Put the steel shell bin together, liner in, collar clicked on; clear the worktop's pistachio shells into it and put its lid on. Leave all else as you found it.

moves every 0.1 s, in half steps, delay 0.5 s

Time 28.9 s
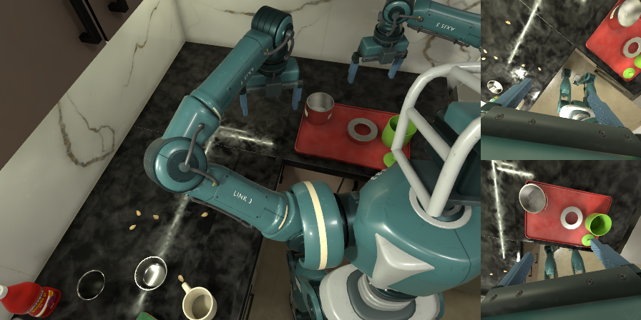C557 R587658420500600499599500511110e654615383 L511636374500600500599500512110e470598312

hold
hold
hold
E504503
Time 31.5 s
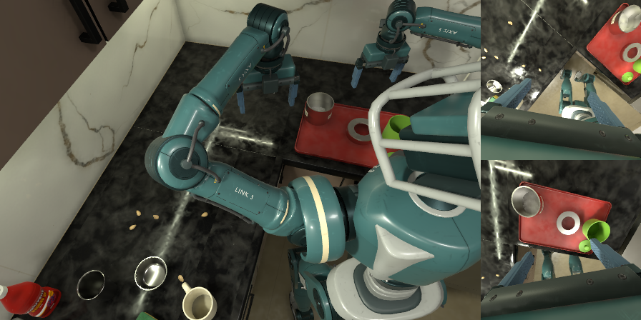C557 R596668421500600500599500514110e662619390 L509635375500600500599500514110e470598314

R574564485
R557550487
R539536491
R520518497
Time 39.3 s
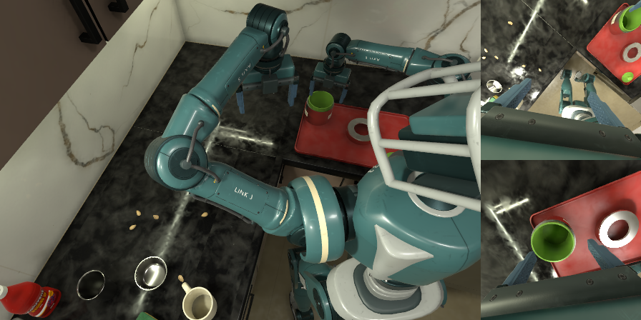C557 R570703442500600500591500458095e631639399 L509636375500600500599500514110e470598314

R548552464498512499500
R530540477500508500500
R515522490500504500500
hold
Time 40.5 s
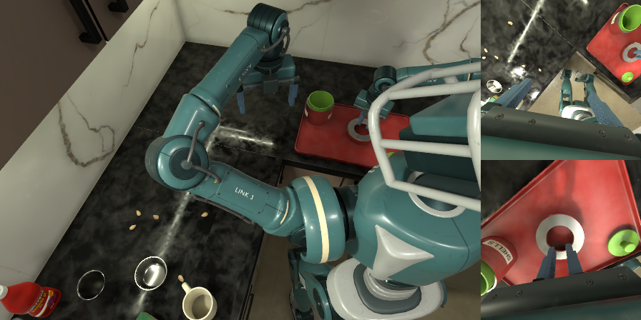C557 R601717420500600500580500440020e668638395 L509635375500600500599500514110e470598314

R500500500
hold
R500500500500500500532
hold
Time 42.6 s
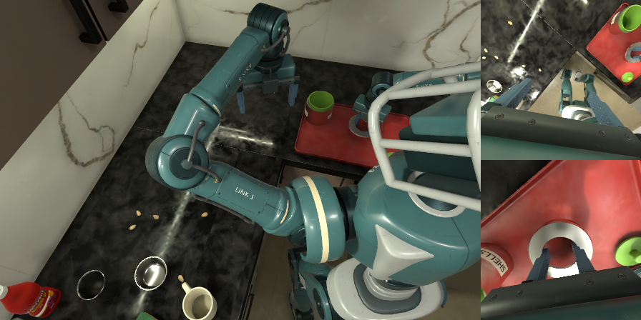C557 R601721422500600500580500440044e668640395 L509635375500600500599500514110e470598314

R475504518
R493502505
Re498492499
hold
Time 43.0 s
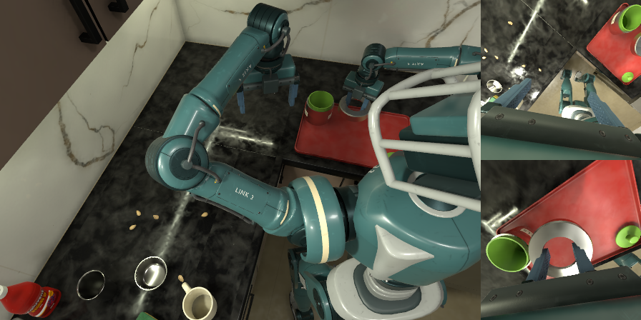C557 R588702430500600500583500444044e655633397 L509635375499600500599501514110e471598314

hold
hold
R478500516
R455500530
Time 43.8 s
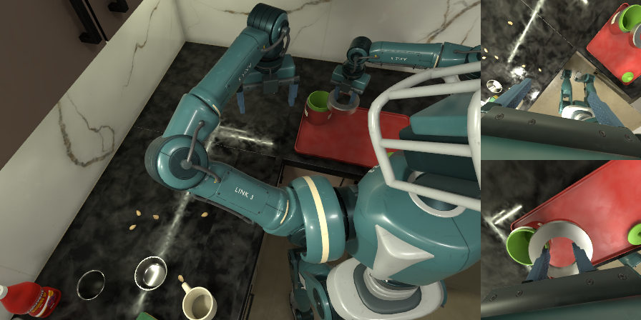C557 R581701435500600500584500446044e646634399 L509635375500600500599501514110e470598314

R482526513
R494534503
R499528502
R500520500
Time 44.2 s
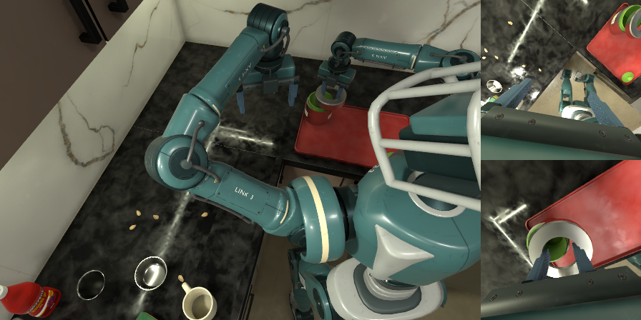C557 R569701443500600500584500446044e630638399 L509635375500600500599501514110e470598314

R500510500
hold
hold
R502506501
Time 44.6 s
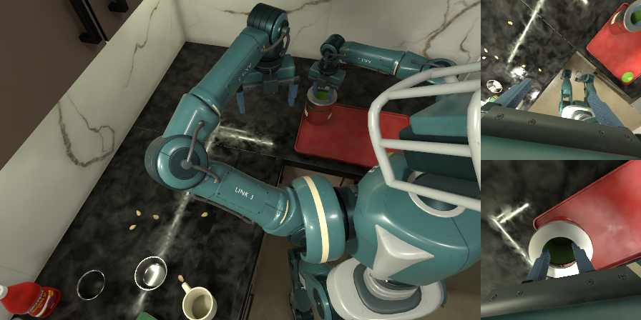C557 R564707446500600500584500445044e622643398 L509635375500600500599501514110e470598314

R500512500
R500516500
R500516500
R502520501
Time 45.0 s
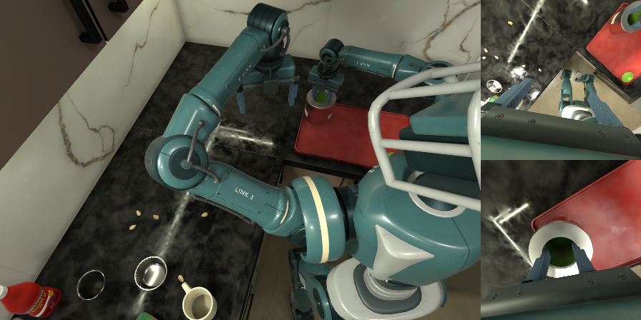C557 R564710446500600500584500446044e622644398 L509635375500600500599500514110e470598314

R502526501498500499500
hold
hold
R502528501
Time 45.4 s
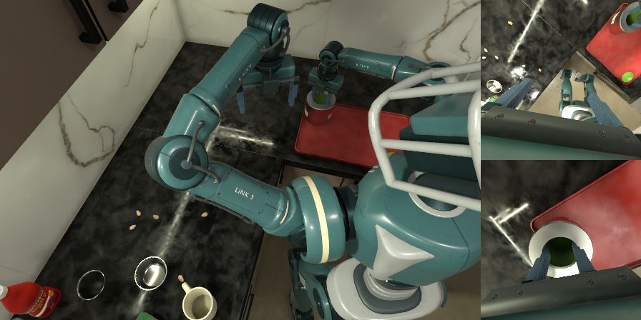C557 R564711446500600500584500446044e622645398 L509635375500600500599500514110e470598314

R502532501
R502538501
hold
hold
hold
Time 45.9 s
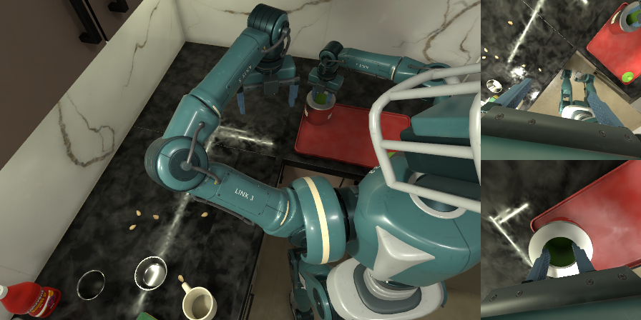C557 R564711446500600500584500445044e622646398 L509635374499600500599501514110e470598314

R502526501
R502516501
R502506501
R502496501
R502494501
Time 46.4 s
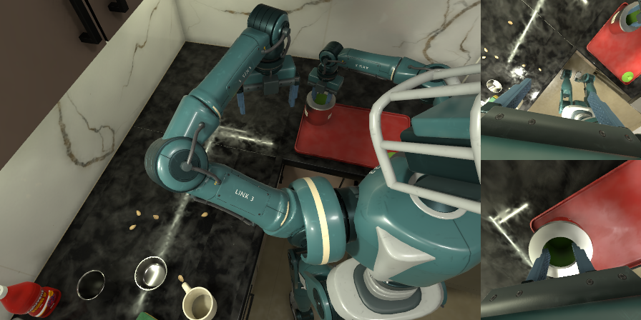C557 R564712446500600500584500445044e621646398 L509635374499600500599500514110e470598314

hold
hold
hold
hold
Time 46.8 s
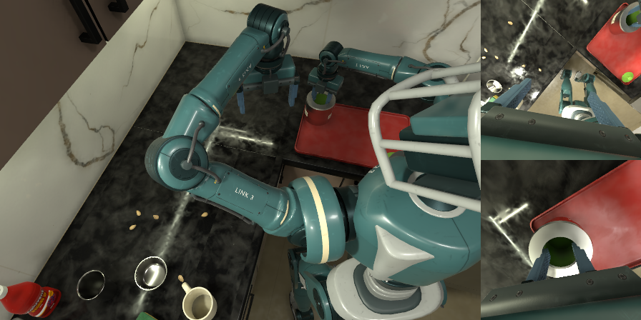C557 R564712446500600500584500445044e622646398 L509635375500600500599500514110e470598314

R498496499500500500490
R500496500500500500490
R500496500502500501490
R502498501500500500490
R500500500
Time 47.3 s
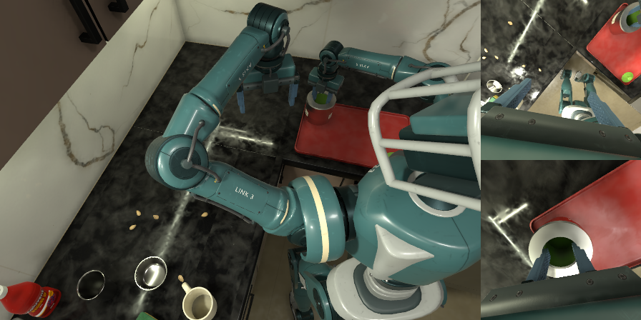C557 R565712446500600500584500445044e622646398 L509635375500600500599500514110e470598314

hold
hold
hold
hold
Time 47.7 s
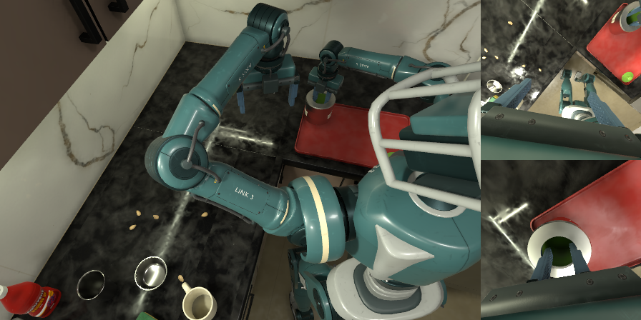C557 R564711446500600500584500446030e622645398 L509635375500600500599500514110e470598314

hold
R500474500 L477520492500486500460
R505450496 L452544484500470500460
R521454477 L429560476500458500460
R541474456 L416570474500450500460
R563492440e603460502 L415574473500448500460
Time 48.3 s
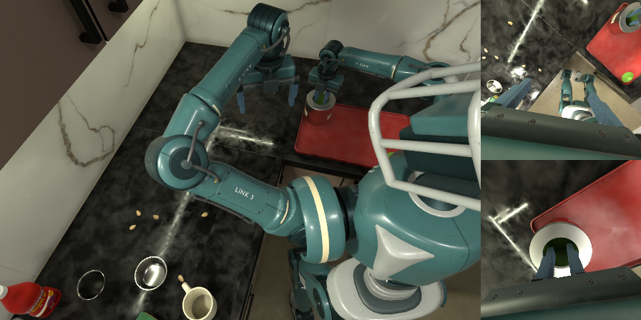C557 R564711446500600500584500446024e622645398 L509635375500600500599500514110e470598314

R572504427500500500500 L418570475500450500460
R565510432 L432558478500460500460
R550510447 L448544484499470502463e478568482
R542510459 L456536488501474503500e485560485
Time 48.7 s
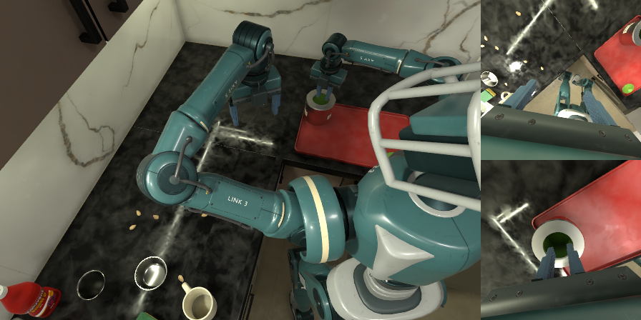C557 R566703444500600500584500446024e626640399 L500644372500600500594500533088e464606308

R540510462 L459532488501474503500e483582498
R535508464 L464530488499478502500e486580504
R525506475 L475522491499486502500e494540495
R517504484 L485512494500490500500e501500485
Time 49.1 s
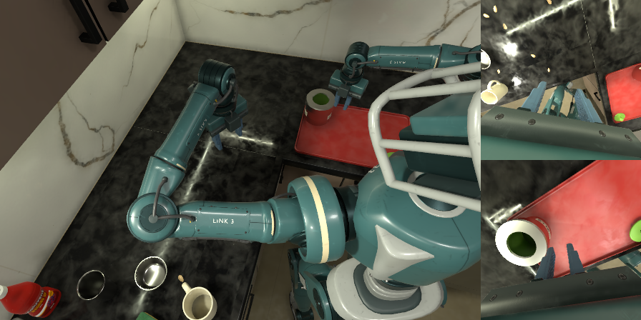C557 R580703430500600500584500446024e648633398 L483659366501600500576499565052e454627301

R514504487 L487512495500492500500e504484475
R512504486 L485514494500492500500e507478474
R514504487 L485512494500492500500e507478474
R514502487 L487510495500492500500e507480479
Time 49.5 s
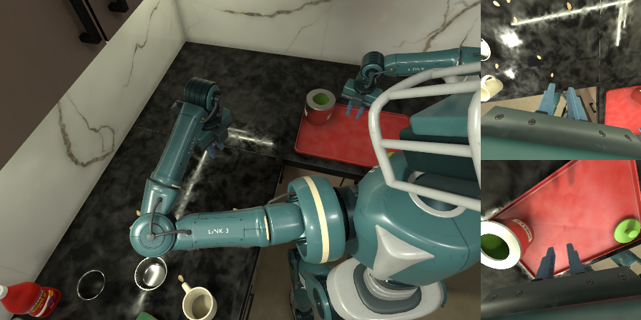C557 R589705421500600500584500446024e659632396 L474667363500600500563500578024e450644300

R514502487 L487510495500492500500e508476480
R512504486 L487512495500492500500
R514504487 L488512496500492500500
R514502487 L488510496500492500500
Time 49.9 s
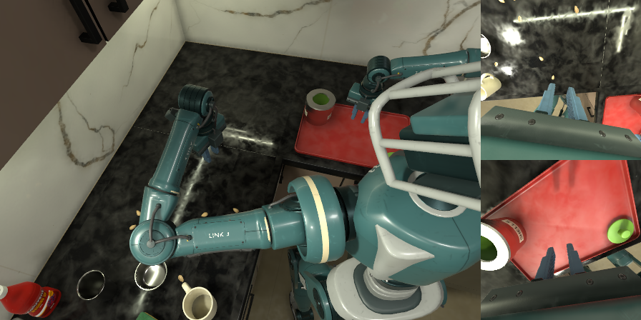C557 R593706418500600500584500446024e662632395 L470670362500600500557500582024e451642295

R514502487 L487510495500492500500
R515504485 L486512497500492500500
R530508468 L480518494500488500500
R561514440 L469528490500480500500
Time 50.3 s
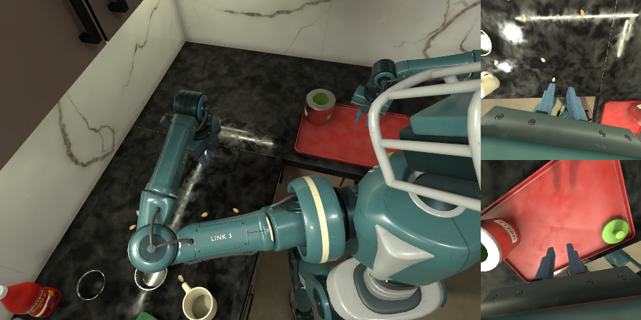C557 R596706415500600500584500446024e666632394 L467672361500600500552500585024e453637290

R581518418 L470524489500482500500
R584518413
R573516425e573508448
R557512444
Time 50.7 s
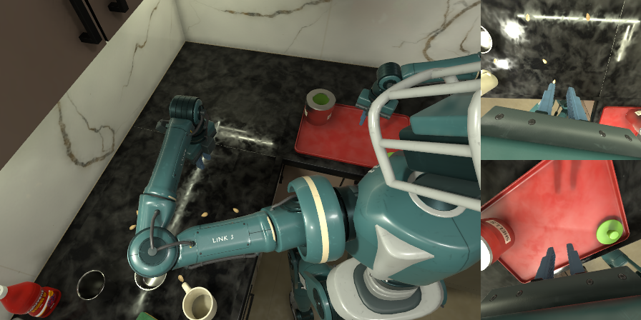C557 R599707412500600500584500446024e669632393 L465675360500600500547500589024e454635287

R534508466 L500502500
R514504487
hold
R500500500
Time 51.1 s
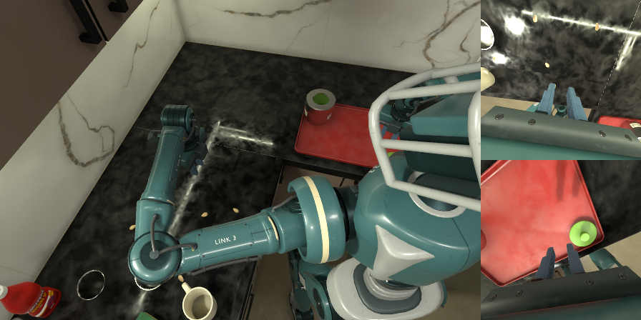C557 R615710396500600500584500446024e686634384 L459679359500600500537500593024e456632284

hold
L487510495
L464530490
L441552483
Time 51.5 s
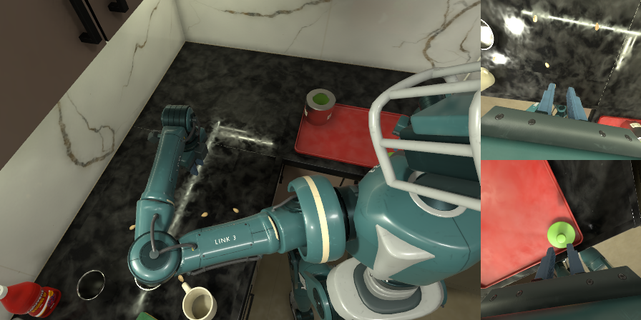C557 R623712387500600500584500446024e695635377 L459679359500600500537500593024e456631284

L423566475502498501500
L413574472
L410576473
L408578472
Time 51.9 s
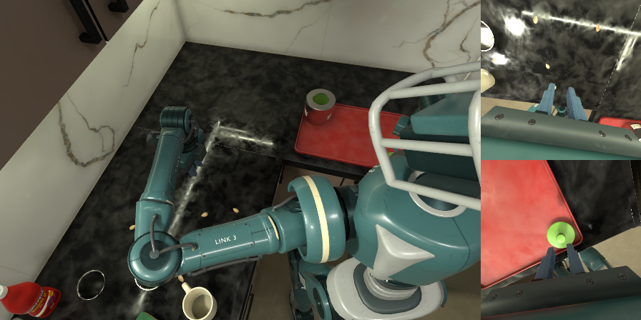C557 R623712387500600500584500446024e694635377 L457681358500600500537500593024e456631283

L409578470
L411578471
L412576474
L424566478
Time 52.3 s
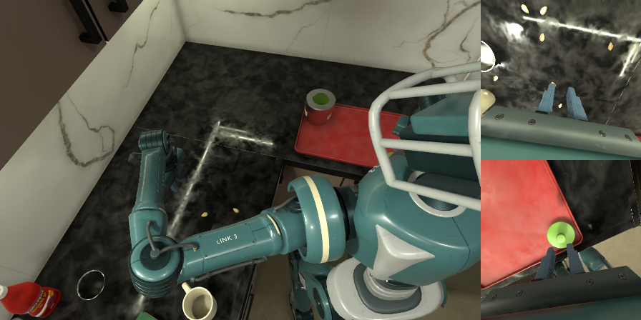C557 R623712387500600500584500446024e694635377 L440696352500600500536500593024e458629280

L443550484
L466528491
L487512495
hold
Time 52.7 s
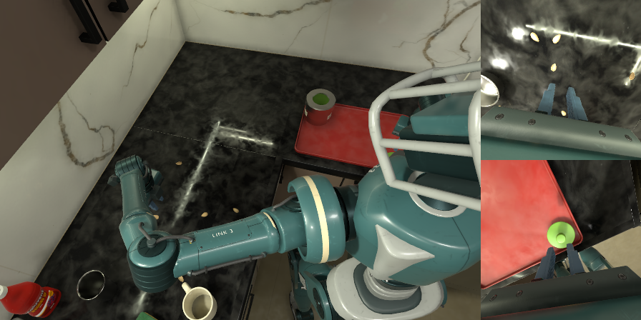C557 R623712387500600500584500446024e694635377 L420714346501600500536500593024e456633283

hold
L501498503
L510506503500504500500
L529520501500510500500
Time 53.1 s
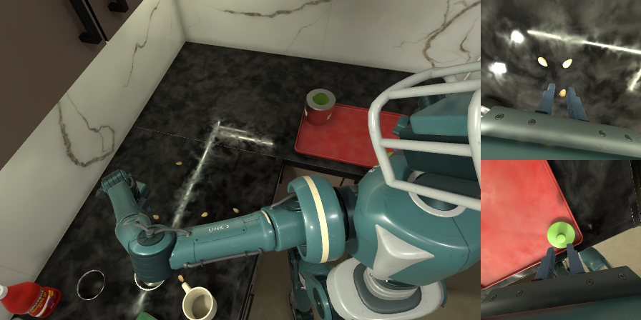C557 R623712388500600500584500446024e694635377 L409723342501600500536500593024e453639288

L534530500500514500500
L523534499500512500500
L512532499500508500500
L504524500500504500500
L502514501
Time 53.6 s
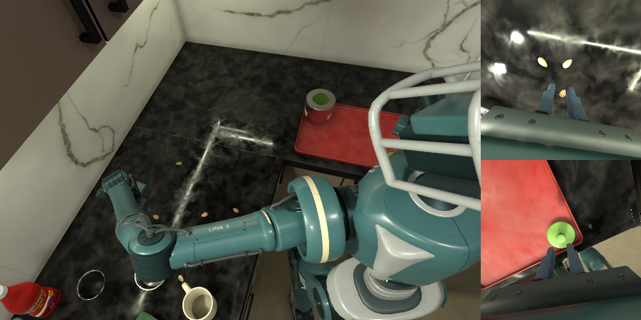C557 R623712387500600500584500446024e694635377 L410724343500600500538500593024e453639288

hold
hold
R498500499
hold
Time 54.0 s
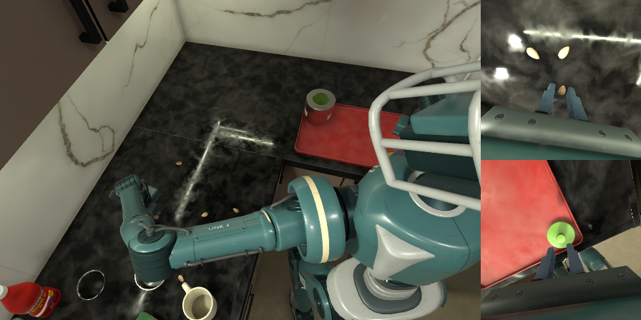C557 R623712387500600500584500446024e694635377 L415731342500600500545500589024e453639288

L502506501500500500497
L502502501500500500496
L502500501
L503498504503500499497
L501498503
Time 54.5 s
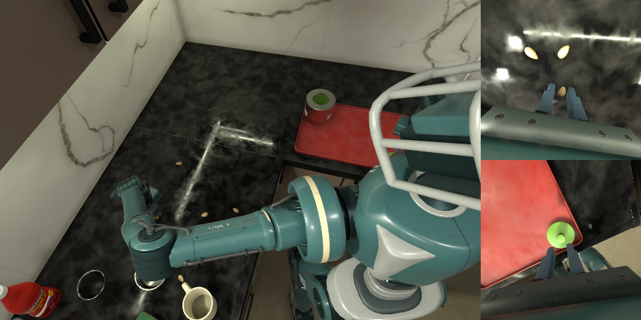C557 R623712387500600500584500446024e694635377 L415731342500600499546500589024e453639289

L499500502500500500497
hold
L500500500500500500497
hold
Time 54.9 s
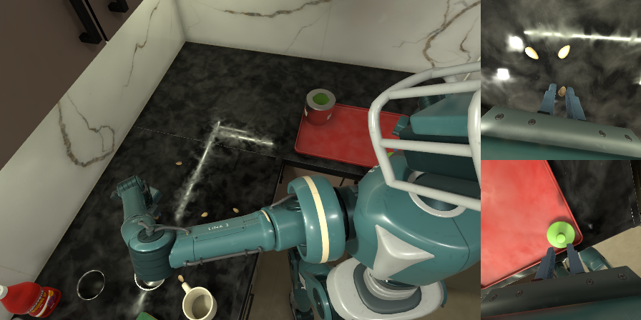C557 R623712387500600500584500446024e694635377 L416731342500600499546501589017e453639289

hold
hold
L504468502
L513440509e509484478
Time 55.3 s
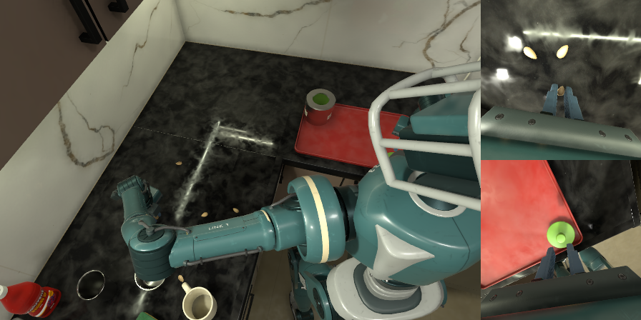C557 R623712387500600500584500446024e694635377 L416731343500600500546500589013e453639289

L541434526
L570442548
L588458560
L599476566499500497500
L601486569
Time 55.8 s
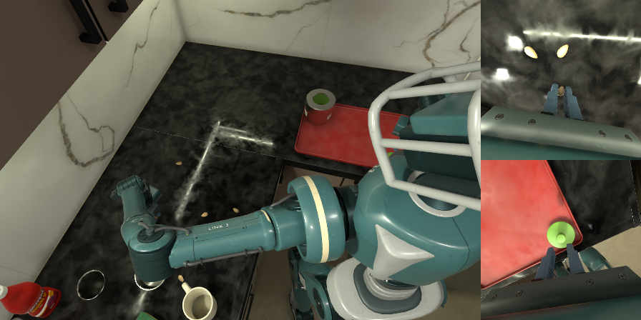C557 R623712387500600500584500446024e694635377 L416729343500600500546500589013e453638288

L601490569
L601490569
L601490569
L600490568
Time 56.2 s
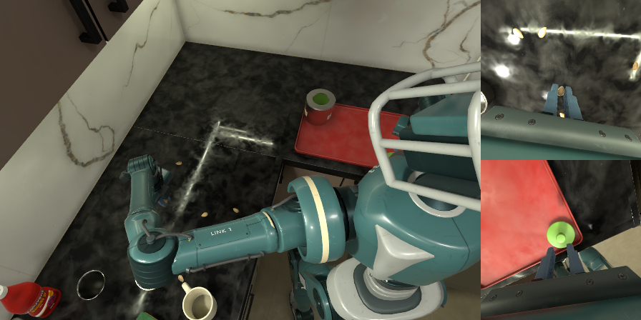C557 R623712387500600500584500446024e694635377 L429716352499600500546501589013e454635286

L601490571
L601490571e504574595
L601490569
L600490568
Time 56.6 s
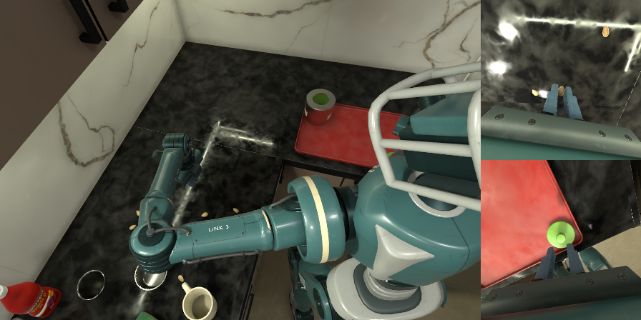C557 R623712387500600500584500446024e694635377 L452713368500600500546500589013e451643294

L600492568
L601490569
L601490569501502498500e550512607
L600490568e549482600
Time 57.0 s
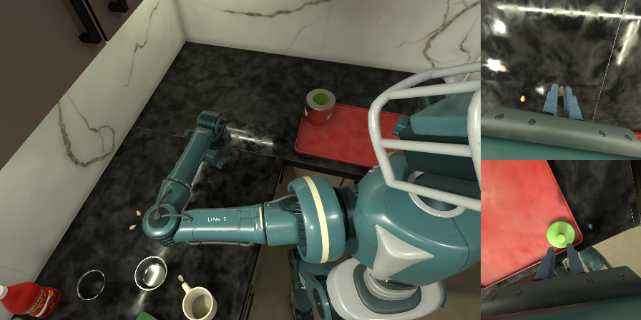C557 R623712387500600500584500446024e694635377 L474711383500600500546500589013e450660312

L600488568e556478595
L600490568500500500500e565478591
L599490570e576480587
L601488571
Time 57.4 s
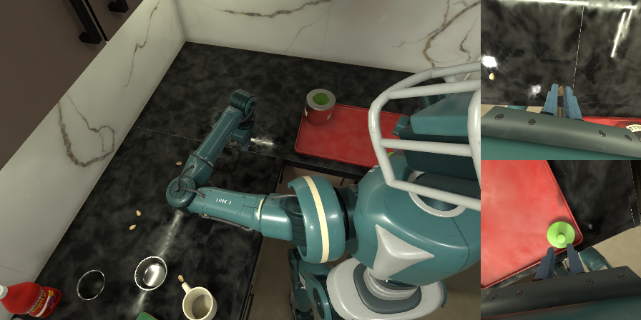C557 R623712387500600500584500446024e694635377 L497708399500600500545500589013e458671337

L601490571
L599490570
L601488571
L597490569
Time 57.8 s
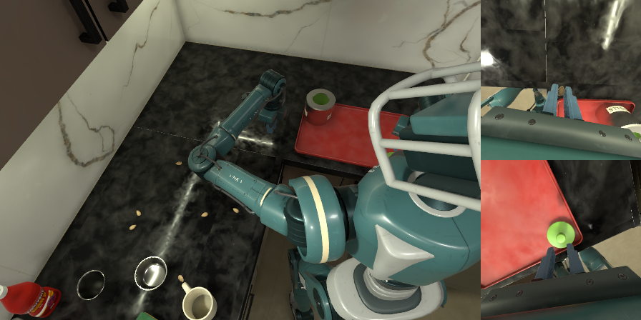C557 R623712387500600500584500446024e694635377 L519706414500600500546501589013e471667359

L593490565
L574492553
L550496538
L524498519
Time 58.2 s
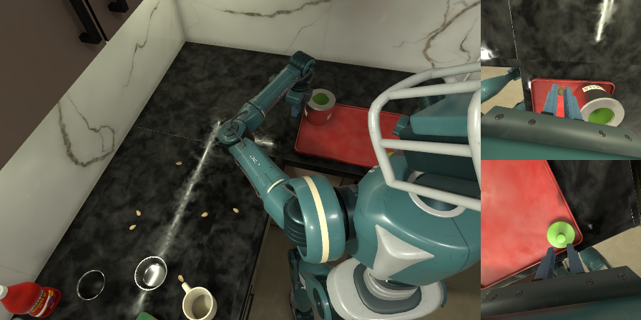C557 R623712387500600500584500446024e694635377 L541704430499600499546501589013e492664376

L506500505
hold
hold
L497530501
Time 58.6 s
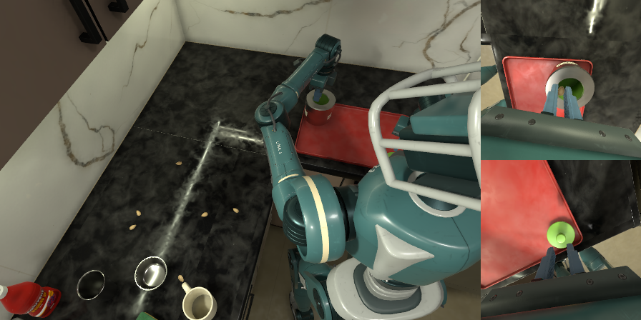C557 R623712387500600500584500446024e694635377 L561701444499600499546501589013e517658384

L496558500
L497572501
L500570500
L500562500
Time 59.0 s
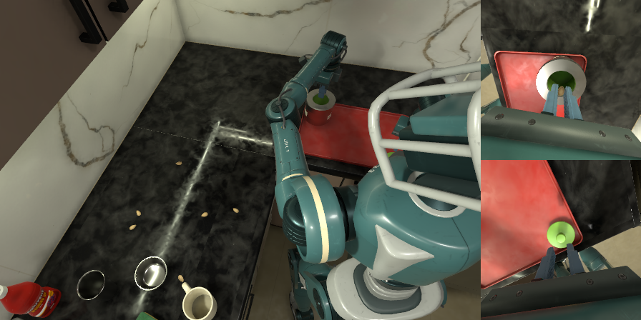C557 R623712387500600500584500446024e694635377 L565701446500600500546501589013e522656385

L500548500
L500526500
hold
L500500500
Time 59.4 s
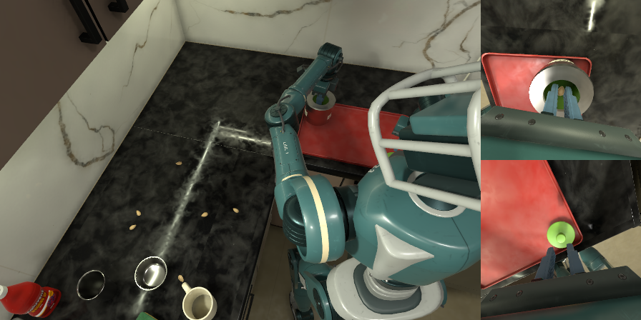C557 R623712387500600500584500446024e694635377 L564714446500600499546501589013e522661384

hold
L500500500501500498504
hold
hold
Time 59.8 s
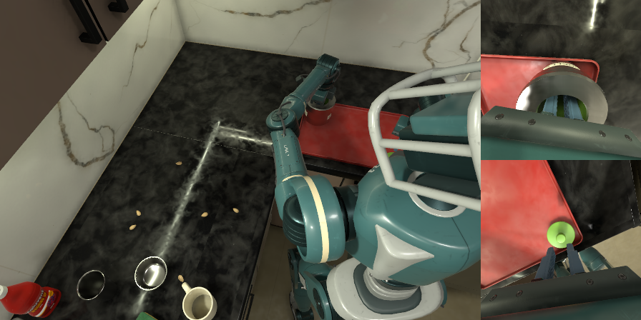C557 R623712387500600500584500446024e694635377 L564722446500600500546500589013e523666384

hold
hold
hold
hold
hold
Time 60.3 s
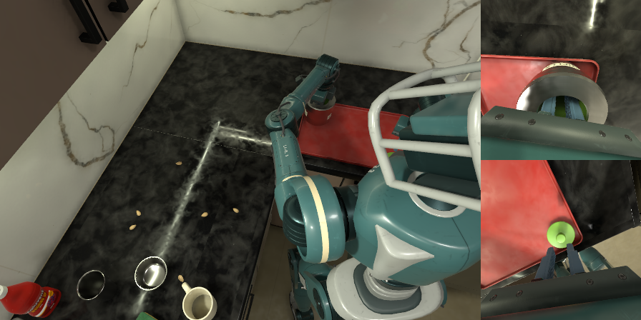C557 R623712387500600500584500446024e694635377 L564722446500600500546500589017e522666384

hold
hold
hold
hold
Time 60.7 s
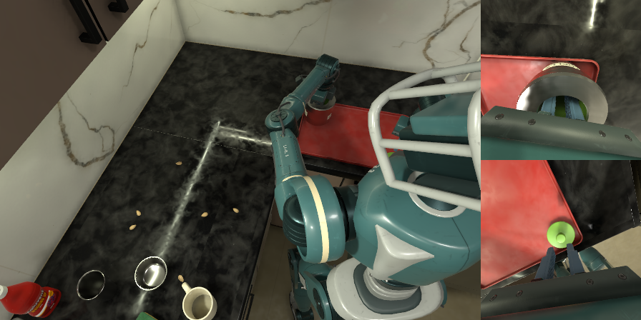C557 R623712387500600500584500446024e694635377 L564722446500600500546500589017e522666384

hold
hold
hold
hold
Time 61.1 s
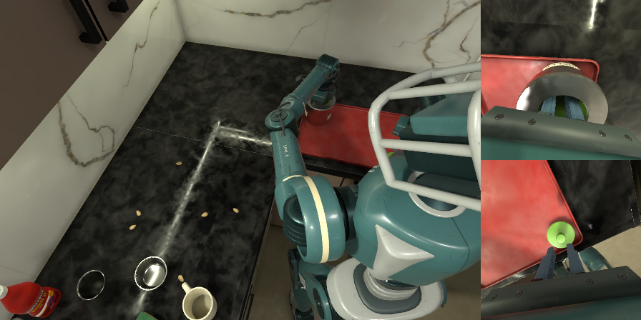C557 R623712387500600500584500446024e694635377 L564722446500600500546500589017e522666384

hold
hold
hold
hold
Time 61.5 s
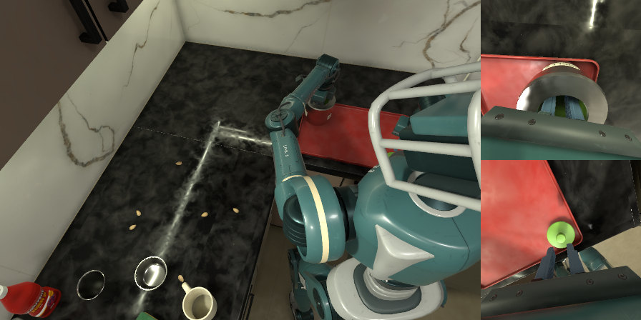C557 R623712387500600500584500446024e694635377 L564722446500600500546500589017e522666384

hold
L500470500
L500438500
L500422500
